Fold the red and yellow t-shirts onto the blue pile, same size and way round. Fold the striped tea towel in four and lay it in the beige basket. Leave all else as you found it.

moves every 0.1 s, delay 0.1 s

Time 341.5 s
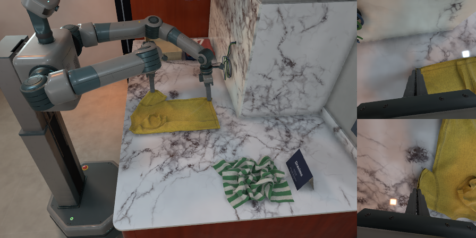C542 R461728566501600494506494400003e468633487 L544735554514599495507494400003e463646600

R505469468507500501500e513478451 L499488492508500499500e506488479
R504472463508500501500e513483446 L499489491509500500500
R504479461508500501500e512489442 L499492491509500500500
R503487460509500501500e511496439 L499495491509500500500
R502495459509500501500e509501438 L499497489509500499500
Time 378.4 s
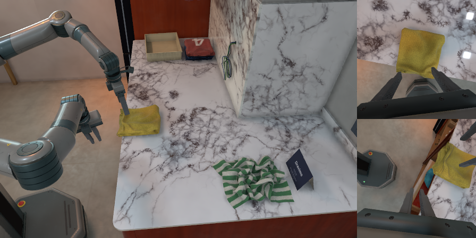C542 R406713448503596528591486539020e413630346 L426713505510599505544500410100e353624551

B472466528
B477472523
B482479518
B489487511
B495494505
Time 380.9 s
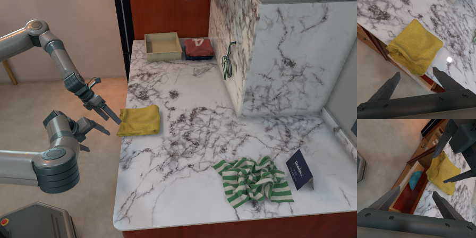C542 R408724459535582545576447538110e420644358 L419724493553585505570460441110e331636550

R507508524508501485500 L503505506494485480500
R506507523509501485500 L502504508494486480500
R505507522509501484500 L500505510494486480500
R504507521508501484500 L498505512495486480500
R503508521508502485500 L497505515495485480500
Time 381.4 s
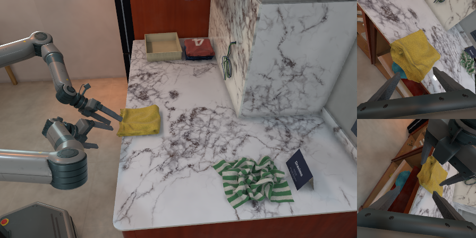C542 R412728470553566554562427529110e420658367 L420727496573567512565436460110e326655555

R502507520508502485500e496530526 L496506518495485481500
R500508519508502485500 L494507519495485481500
R498507518508501485500 L493507520495485480500
R497508517508501485500 L490507522495485480500
R496507516508501485500 L487508523495486480500e482542499
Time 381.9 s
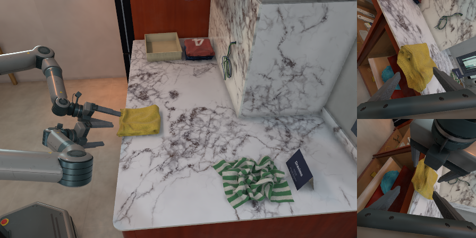C542 R412731478566547559545413519110e417672378 L418730504585546525551416479110e319675556

R495507516508501485500 L485509525495486480500
R494507515508501485500 L483510526495486480500
R492508513508502485500 L480511527495485481500
R490508512508501485500 L478511526495486481500
R490507510507501487500 L479510523496488484500e484530494
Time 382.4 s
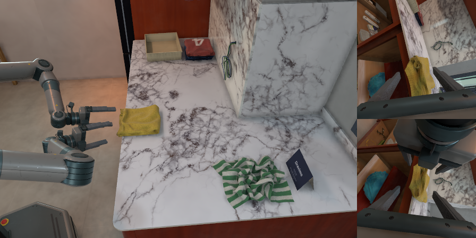C542 R410735485575524561525403507110e411686388 L411734515588523541528404495110e310692555

R491504507505501490500 L482508518497490487500
Re492515506 L489504510
R497500501
R499499500501500499500 L498499501500499499500
hold
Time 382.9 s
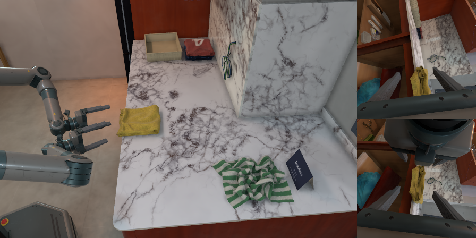C542 R408737488578512562514401501110e408692391 L406737521586512550514401501110e306698554

R499500499
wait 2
L500499499
R500499498 L501499498
hold
R500499498
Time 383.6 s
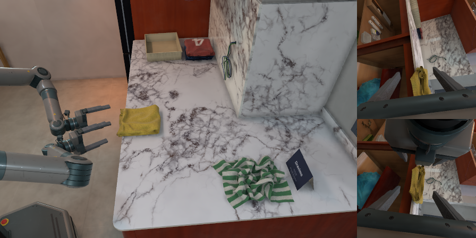C542 R408737487578511562514401501110e408693391 L406737521586512550514401501110e307698554

hold
hold
hold
R505500502 L504500502500499500500
R511500505500499500500 L510501505
R520501508500498500500e506489496 L517501507500498500500
